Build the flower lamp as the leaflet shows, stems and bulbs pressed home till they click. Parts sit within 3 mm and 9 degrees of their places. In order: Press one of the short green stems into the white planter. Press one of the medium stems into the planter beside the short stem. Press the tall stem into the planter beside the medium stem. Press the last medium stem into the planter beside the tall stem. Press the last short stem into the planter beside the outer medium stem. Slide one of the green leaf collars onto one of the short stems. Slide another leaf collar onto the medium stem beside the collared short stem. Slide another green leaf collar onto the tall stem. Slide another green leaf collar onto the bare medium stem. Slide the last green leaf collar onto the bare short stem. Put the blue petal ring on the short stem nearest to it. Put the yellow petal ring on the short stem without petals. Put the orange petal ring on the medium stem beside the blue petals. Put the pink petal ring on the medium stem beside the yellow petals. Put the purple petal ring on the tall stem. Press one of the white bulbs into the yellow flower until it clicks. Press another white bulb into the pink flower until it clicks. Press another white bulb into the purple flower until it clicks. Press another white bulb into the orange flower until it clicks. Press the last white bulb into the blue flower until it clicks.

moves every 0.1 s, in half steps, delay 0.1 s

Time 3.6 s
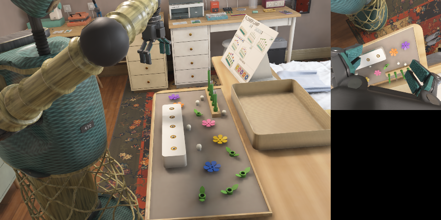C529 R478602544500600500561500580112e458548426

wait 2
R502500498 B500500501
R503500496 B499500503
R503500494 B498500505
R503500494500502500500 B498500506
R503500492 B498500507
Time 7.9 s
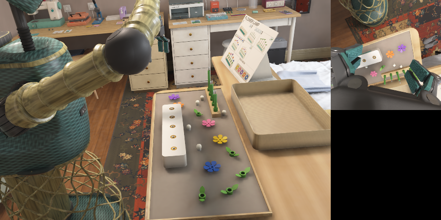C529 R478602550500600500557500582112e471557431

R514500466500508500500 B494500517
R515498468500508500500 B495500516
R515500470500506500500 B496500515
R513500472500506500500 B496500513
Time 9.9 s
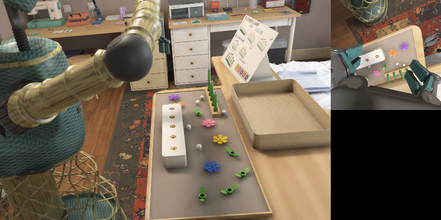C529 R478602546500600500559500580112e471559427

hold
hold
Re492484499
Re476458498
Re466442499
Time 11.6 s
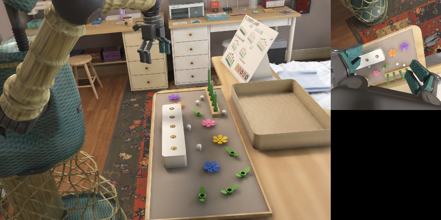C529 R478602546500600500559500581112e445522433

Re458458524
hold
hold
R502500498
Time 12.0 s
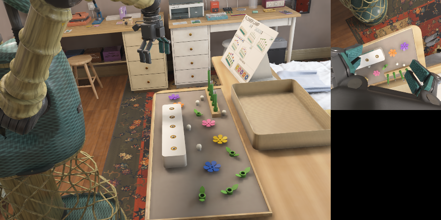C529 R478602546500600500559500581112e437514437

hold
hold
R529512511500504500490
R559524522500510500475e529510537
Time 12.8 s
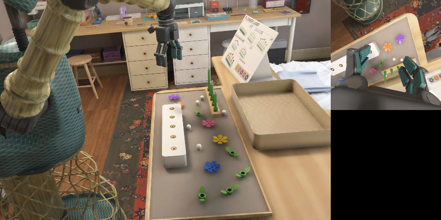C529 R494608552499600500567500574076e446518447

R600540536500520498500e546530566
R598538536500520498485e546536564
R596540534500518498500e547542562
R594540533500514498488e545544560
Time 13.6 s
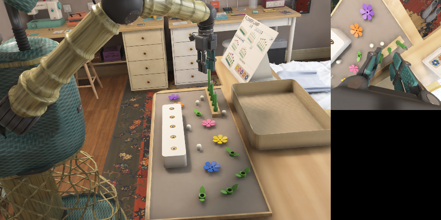C529 R533625566499600500584501554027e465535472

R510514504500506498500
hold
hold
hold
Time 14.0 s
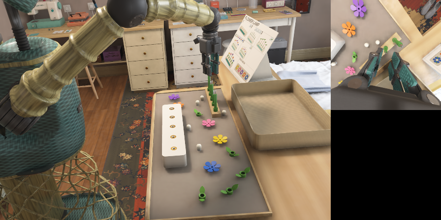C529 R536629567500600500586500551026e467538474

hold
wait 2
R500516500
R498532502
R498540502
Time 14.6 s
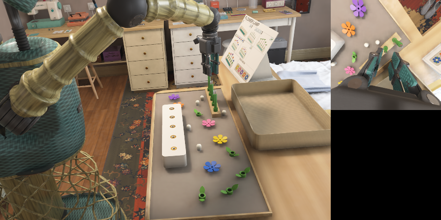C529 R536630567500600500586500551026e467538474

R498540500e505510507
R498548500
R500556500
R502558500
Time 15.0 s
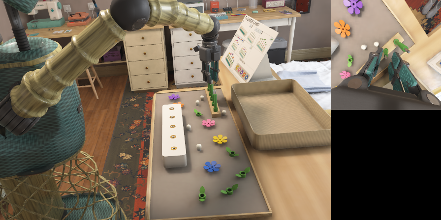C529 R536639567500600500586500551026e469541475

R500552500
R498532502
R498512502
R500502500
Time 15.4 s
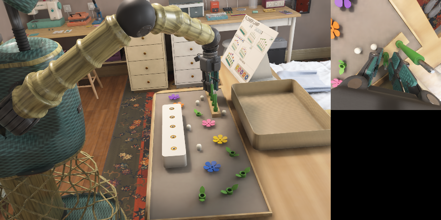C529 R536650567500600500586500551026e472546476

hold
R500500500500500500474
hold
hold
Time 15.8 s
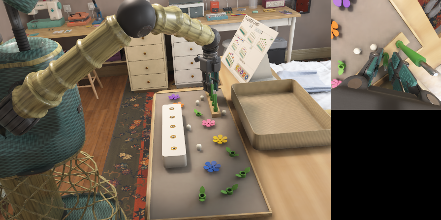C529 R536650567500600500586500551018e472546476

hold
hold
hold
hold
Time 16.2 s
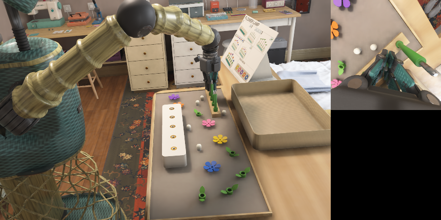C529 R536650567500600500586500551004e472546476

hold
R500478500
R498452498500498500500e485474496
R489428490500490498500
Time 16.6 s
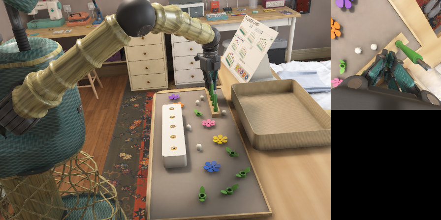C529 R536647567500600500586500551004e472545476

R475420482500482498500
R453432462500478500500
R436452443500476502500
R423474435500476502500e462462419
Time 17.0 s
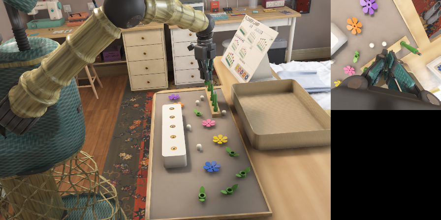C529 R529632561501600500578499562004e466536468

R420492431500476502500e462468421
R418500430498478502500
R418502430498478502500
R422502433499480504500
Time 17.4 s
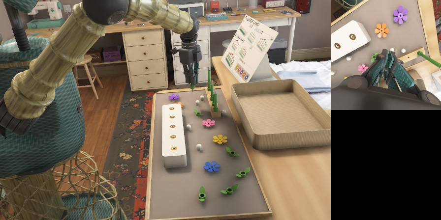C529 R512630546502600500566499575004e458529450

R425504435499482504500
R434508443500486502500e465490440
R443510452498488502500
R455514464498488502500
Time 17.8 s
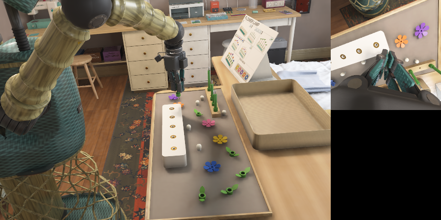C529 R497631532501600501556499583004e450526434

R470520473500488502500
R482520483500492502500
R491514492500494500500
R496508499
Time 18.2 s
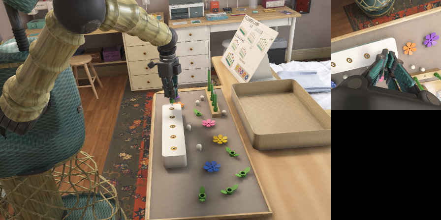C529 R491635527500600500550500587004e448527427

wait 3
R500498502
hold
R500498502
hold
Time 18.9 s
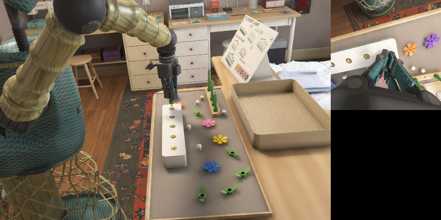C529 R491636527501600500549499587004e448528427

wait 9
R498506500
R498514502
R498518502
R500520502
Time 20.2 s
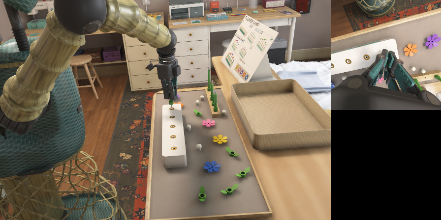C529 R490637527501600500549499587004e448528427

R500522500
R500524500
R500526500
R500522500
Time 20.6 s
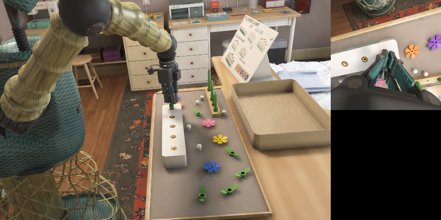C529 R490642527501600500549499587003e450530428

R500518502
R500516502
R500506502
R500496500
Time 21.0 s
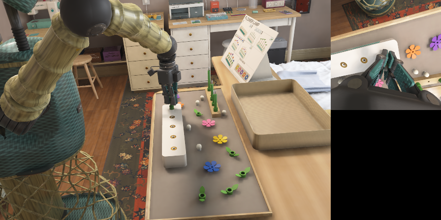C529 R490642527501600500549499587003e451530428

R500494502
hold
R500494502
hold
hold
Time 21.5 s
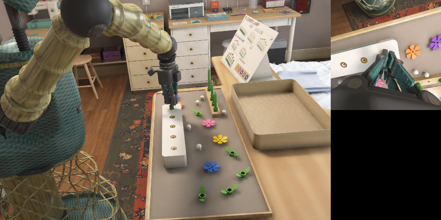C529 R490642527500600500549500587003e451530428

R500498502
R500500502500500500519e499494506
hold
hold
hold
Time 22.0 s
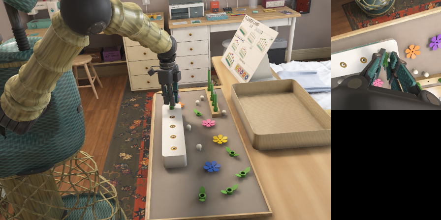C529 R490642528501600500549499587024e450529429

R498500498
hold
hold
hold
R500472500
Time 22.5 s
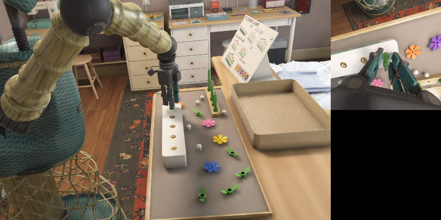C529 R490642527501600500549499587025e450529428

R502442502500498500500
R509418508500490500500
R522414514500480500500
R548432528500474500500e507500517
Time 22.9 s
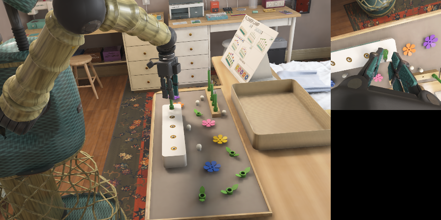C529 R491632528501600500546499589025e447527426

R571456540498472500500
R583480550498474502500
R587500550500476500500
R589510551500476498500
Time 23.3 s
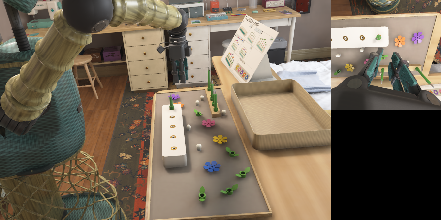C529 R504621536500600500528500596025e453530433

R587512550500478498500e551536561
R585512552500480498500e546536564
R580514547500482498500e543536562
R569518539500486498500
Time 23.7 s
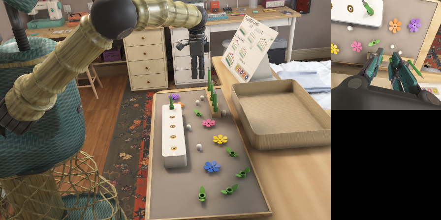C529 R523623547500600500512500599025e464538446

R556520531500486498500
R535520522500486498500
R520520513500490498500
R509512506500494498500
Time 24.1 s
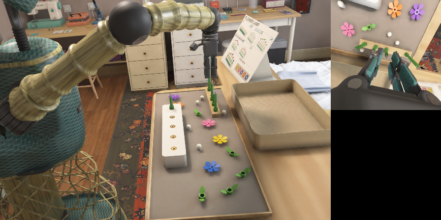C529 R535626554499600500501500600025e471545455

hold
hold
R498500500
R500502500
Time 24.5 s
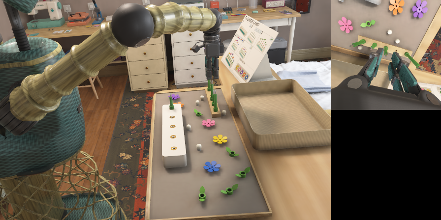C529 R536628554500600500498500600025e472547456

R502510502
R501522504
R502542502
R500556500
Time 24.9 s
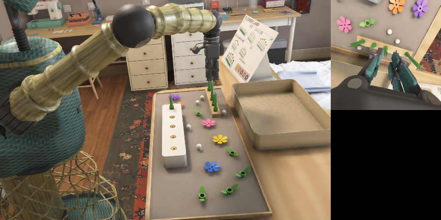C529 R536630555500600500499500600025e472548456

R500560500
R500552500e509516506
R500532502
R498512502
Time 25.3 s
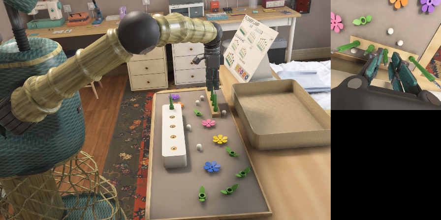C529 R537642555500600500499500600025e475552457

hold
hold
R500500500500500500475
hold
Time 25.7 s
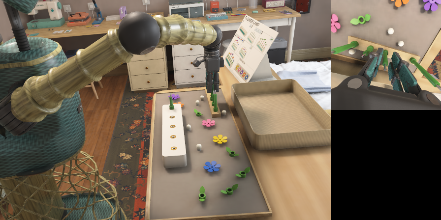C529 R537644555500600500499500600025e475553457

hold
hold
hold
hold
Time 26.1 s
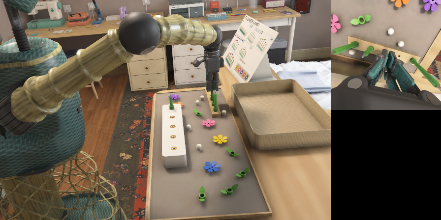C529 R536644555500600500499500600004e475553457

R502478500
R496456497
R475450478
R450458456
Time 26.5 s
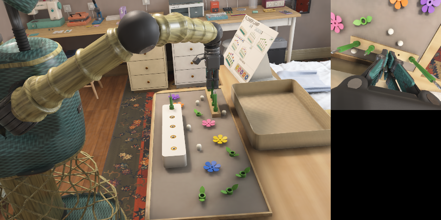C529 R536640554500600500499500600004e474551456

R437466437
R430474430e456464422
R426480429e454466422
R424480431e452472421
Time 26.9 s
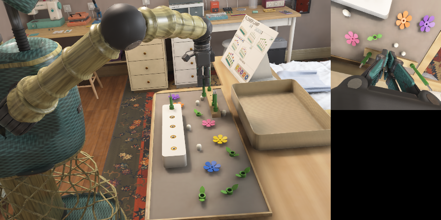C529 R524632542501600500499500600004e466543441

R424482429e450478421
R427484428e448482421
R428484430
R433486437
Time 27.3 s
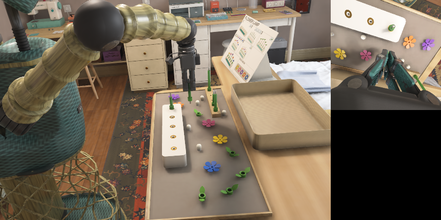C529 R508629527501600501498499600004e455538424

R440490444
R449496451
R459504463
R470510473
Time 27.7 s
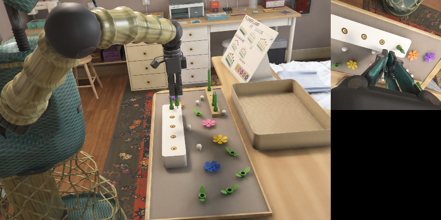C529 R495626514501600500498500600004e445536409

R484514483
R493514493
hold
hold
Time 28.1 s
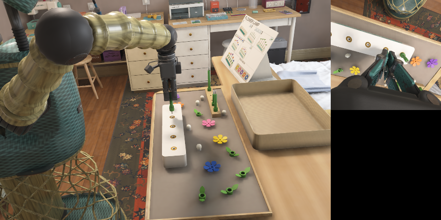C529 R491629510500600500498500600004e443538405

hold
R498500500
hold
hold
